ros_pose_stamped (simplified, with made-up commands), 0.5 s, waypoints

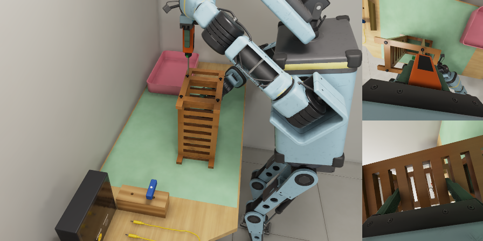R 398 -31 186, 34 94 0, 0 0 -100, 102. L 468 -23 495, -1 2 -100, 10 -99 -2, 42. Base. Camera 163 1034 992, 23 -73 -64, -95 -30 0
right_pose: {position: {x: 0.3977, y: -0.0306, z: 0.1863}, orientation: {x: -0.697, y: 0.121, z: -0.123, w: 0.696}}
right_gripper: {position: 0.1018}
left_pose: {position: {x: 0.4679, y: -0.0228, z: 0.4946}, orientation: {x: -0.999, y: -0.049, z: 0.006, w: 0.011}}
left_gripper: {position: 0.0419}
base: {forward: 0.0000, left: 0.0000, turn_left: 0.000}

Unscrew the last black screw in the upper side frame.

right_pose: {position: {x: 0.3977, y: -0.0308, z: 0.1882}, orientation: {x: -0.697, y: 0.121, z: -0.123, w: 0.696}}
right_gripper: {position: 0.0664}
left_pose: {position: {x: 0.4692, y: -0.0227, z: 0.4886}, orientation: {x: -0.999, y: -0.049, z: 0.004, w: 0.012}}
left_gripper: {position: 0.0321}
base: {forward: 0.0000, left: -0.0001, turn_left: 0.000}
